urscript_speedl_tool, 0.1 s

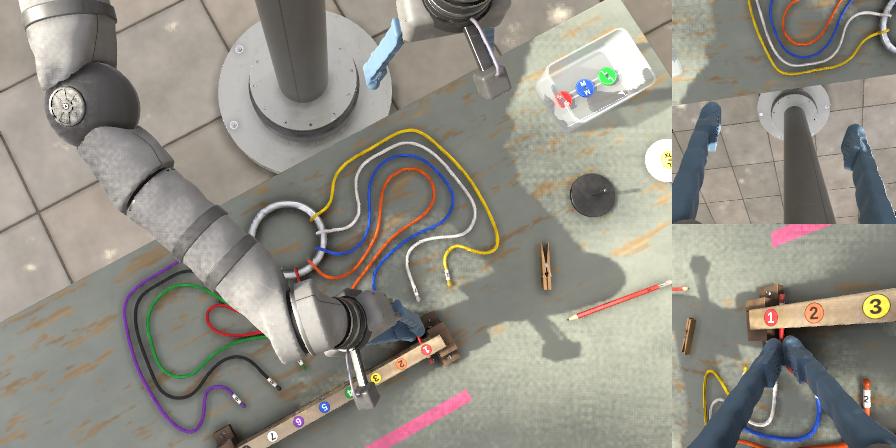R 107 843 -44, 61 79 -7, -71 50 -50, 0. L 110 648 281, 0 100 0, -98 0 -19, 124. Camera 877, 0 99 13, 100 0 0

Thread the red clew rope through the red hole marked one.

speedl(in_tool([0.016, 0.006, 0.003, 0.12, 0.08, 0.20]), a=5) # right
rq_move(255) # right
speedl(in_tool([0.000, 0.000, 0.000, 0.00, 0.00, 0.00]), a=5) # left
rq_move(0) # left
